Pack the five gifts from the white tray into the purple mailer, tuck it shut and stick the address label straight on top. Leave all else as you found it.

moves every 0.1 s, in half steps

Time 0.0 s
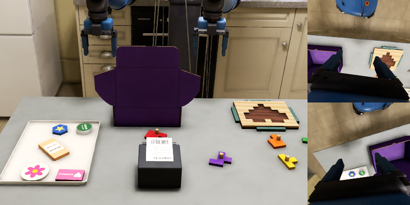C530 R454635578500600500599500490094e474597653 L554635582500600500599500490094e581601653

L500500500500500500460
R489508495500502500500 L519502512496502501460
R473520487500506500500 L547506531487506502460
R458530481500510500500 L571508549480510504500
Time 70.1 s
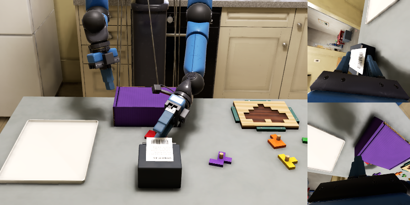C530 R466653544522594474577500564000e445617636 L505661486450536422500591542047e545605603

hold
hold
hold
L498500499500500500460
L500500500500500500460
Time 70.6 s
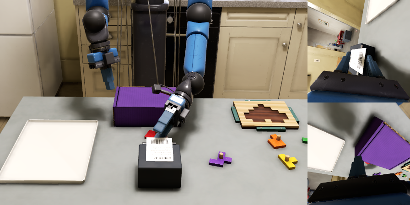C530 R466653544522594473577500564000e445617637 L505662486450536422500591542047e545605603

L500498500500500500460
L499498502500500500461
L499500502
hold
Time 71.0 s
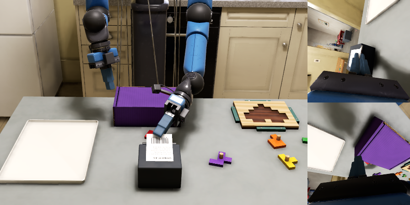C530 R466653544522594473577500564000e445617637 L505662486450536422500591542005e545605604

hold
hold
L499486502
L501462504
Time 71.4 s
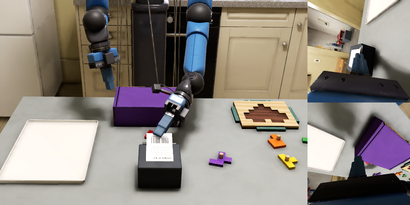C530 R466653544522594473577500564000e445617637 L505660486450536422500591542000e545606604

L499444510
L500434515
L499432523502500501500
L495436536
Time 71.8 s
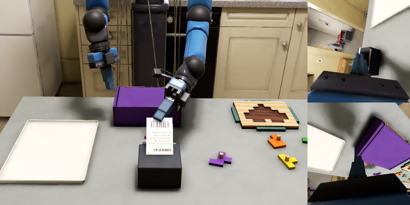C530 R466652544522594473577500564000e445617637 L505647489450537422500590543000e546610613

L492450554504500499500
L490468574506500500500
L486480586508500500500
L484488591508500500500
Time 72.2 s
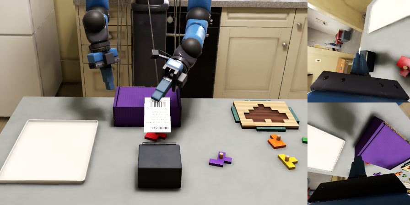C530 R466653544522594473577500564000e445617636 L503639505450541424501588547000e547615628

L484494593508500502500
L486496594508502502500
L486496592508502500500
L486496592508500500500
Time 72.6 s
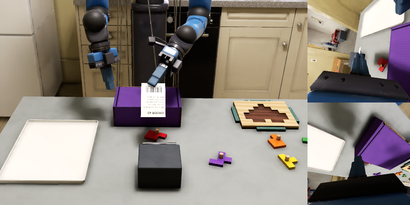C530 R466652544522594473577500564000e445617637 L500638525450545426500585552000e550618645

L485500590508500500500
L485504583506502500500
L488508574504502499500
L491514564504500501500
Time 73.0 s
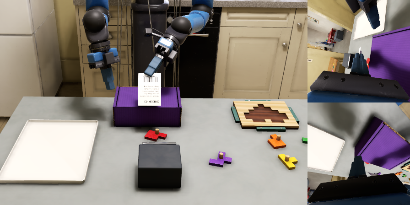C530 R466652544522594473577500564000e445617636 L497638544450549429501582557000e555617660

L492518554
L492518546
L494516534
hold
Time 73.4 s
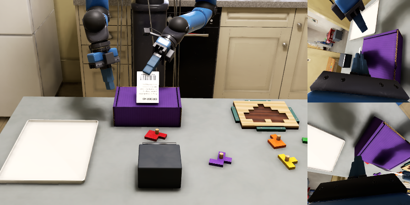C530 R466652544522594473577500564000e445617637 L495642554450550429500582557000e560616668

hold
hold
L500500500
R518500497 L501508504
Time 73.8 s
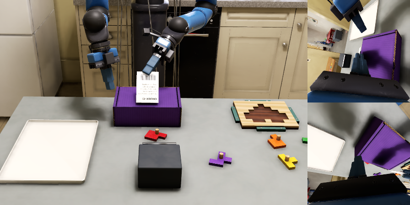C530 R466653544522594473577500564000e445617637 L495643554450550429500582557000e560616668

R549502490 L501524511
R571504486 L501536517
R576506486 L501540523
R576506486 L501542525
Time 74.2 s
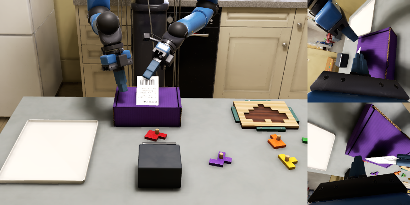C530 R479654541522594473577500564000e448616632 L495649558450550429500582557000e562615670

R576504486 L499540523
R576504486 L500536519
R576504486 L500532513
R558514489 L500522506
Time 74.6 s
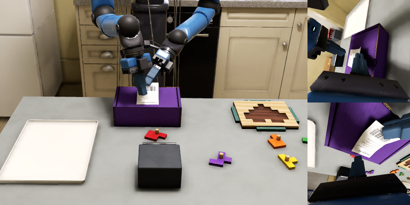C530 R496655538521594473577501564000e453614626 L495658562450550429500582557000e564614672

R527532494
R504540499
R497532503
R497518501
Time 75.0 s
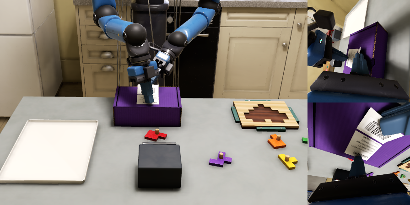C530 R499662537522594474577500564000e454614626 L496659562450550429500582557000e564614672

hold
hold
L499502502500500500514
hold
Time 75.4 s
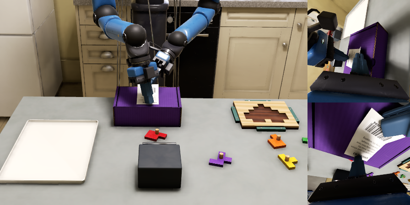C530 R499662537522594473577500564000e454614626 L496659562450549429500582557000e564614672

R498506499
hold
hold
hold
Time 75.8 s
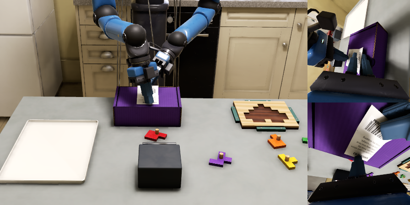C530 R499662537522594473577500564000e454614626 L495659562450549429500582557014e564614672

L500496500
L499488510
L498480527
L497490549
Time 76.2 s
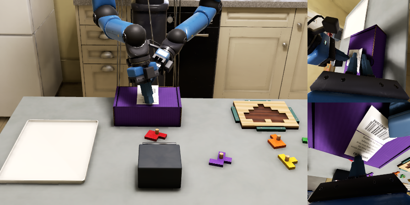C530 R499662537522594473577500564000e454614626 L495656565450549429500582557014e566614674

L497512564
L494542559
R497506501 L493564542
R498506506 L496564511
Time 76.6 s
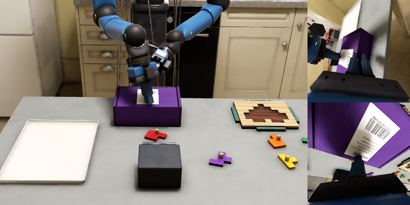C530 R499662537522594473577500564000e454614626 L494664577450549429500582557014e574611676

R499506516 L498550485
R498508539 L499528483
R498508562
R499508577
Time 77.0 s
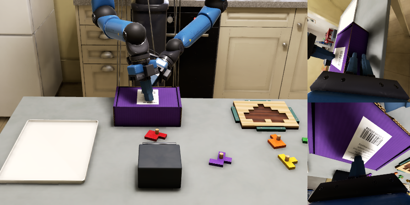C530 R499662544522594472577501564000e452616632 L494671575449549429500582557014e571612674

R500508582
R501508578
R500506567
R502496540
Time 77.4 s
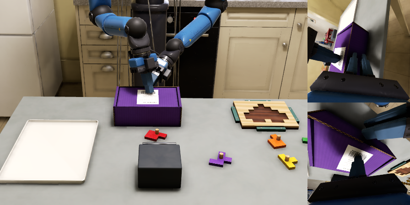C530 R499663559522594472577501564000e447618644 L494671576450549429500582557014e571612674

R505486506
R512480454
R521484412
R527494398
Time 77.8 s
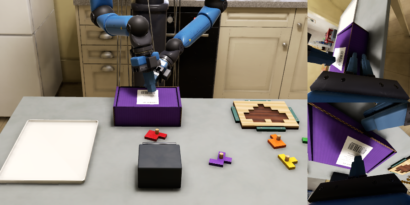C530 R502660551522594473577500564000e451617636 L494671575450549429500582557014e571612674

R528506404
R517514438
R504516480
R499512523
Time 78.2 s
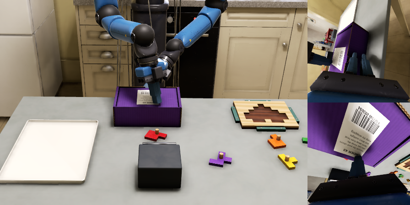C530 R506662537522594474577500564000e457613624 L494671575449549429500582557014e571612674

R499506552
R499506573
R501508586
R500508588
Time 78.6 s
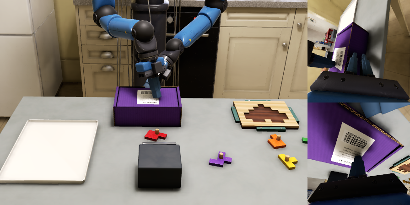C530 R506663551522594472577501564000e452616635 L494671576449549429500582557014e571612674

R499506579
R495496549504500499500
R487486509
R472480454
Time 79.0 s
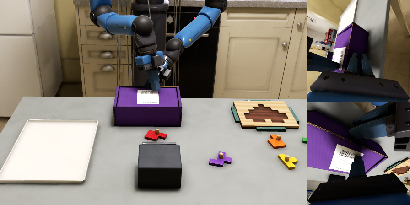C530 R505661561522594473577500564000e449618642 L494671576450549429500582557014e571612674

R458484414
R446496397
R444506403
R463514438
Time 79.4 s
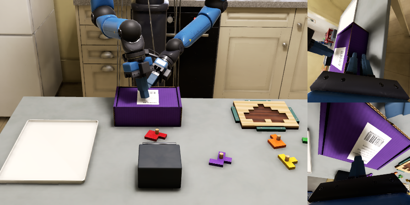C530 R494660540522594474577499564000e452615629 L494671575450549429500582557014e571612674

R488518479
R500512521
R501506551
R502506574
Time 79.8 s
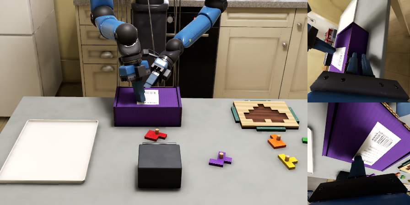C530 R492662542522594473577500564000e451616632 L494671575450549429500582557014e571612674

R503506587
R500506588
R501506580
R501498551
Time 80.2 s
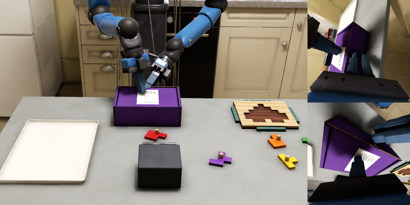C530 R493663559522594473577500564000e445618646 L494671576450549429500582557014e571612674

R500490521
hold
hold
R500500500
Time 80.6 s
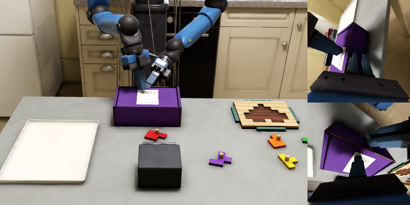C530 R492662562522594474577500564000e445618648 L494671575450549429500582557014e571612674

hold
hold
hold
R497480501500500500540 L504488516500500500536
R489458501500500500540 L510474530
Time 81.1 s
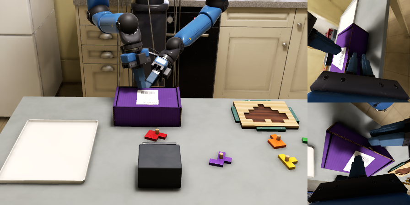C530 R492659562522594474577500564000e445618648 L495669577450549429500582557014e573612675

R466446502500500500540 L522460530
R443444503500500500540 L531446522
R427446505500500500540 L535438515
R422450503 L535436509
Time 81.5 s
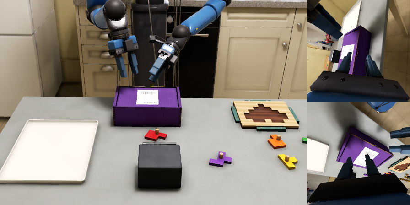C530 R479647562522594474577500564046e444618650 L502657582450549429500582557049e578607683

R432460502 L534440506
R447470502 L530450505
R472484502 L518470501
hold
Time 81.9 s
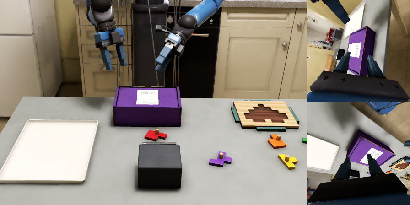C530 R470641563522594474577500564050e443618650 L507649583450549429500582557050e576604692

R500500500
hold
hold
hold
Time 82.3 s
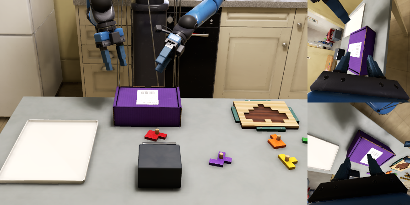C530 R470641563522594474577500564050e443618650 L507649583450549429500582557050e576604692

hold
hold
hold
hold
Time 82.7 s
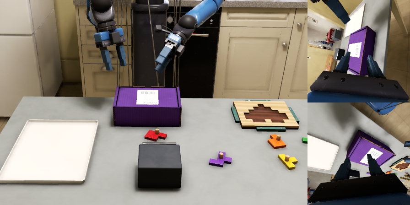C530 R470641563522594474577500564050e443618650 L507649583450549429500582557050e576604692

hold
hold
hold
hold
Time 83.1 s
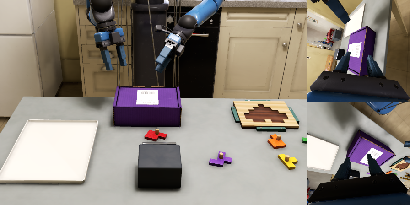C530 R470641563522594474577500564050e443618650 L507649583450549429500582557050e576604692

done
